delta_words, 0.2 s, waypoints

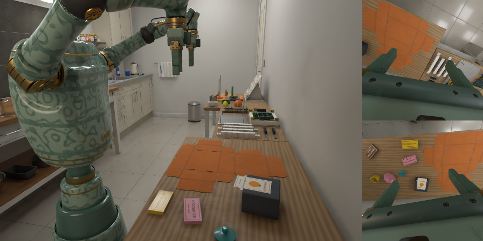R -12 49 753, 0 100 0, 7 0 100, 110. L 50 46 1169, 0 100 0, 7 0 100, 110. Base. Camera 500, -1 28 96, 100 3 0

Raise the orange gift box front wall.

R right 1 near 2 tipaway 0 L right 1 near 1 tipaway 0 B530607450
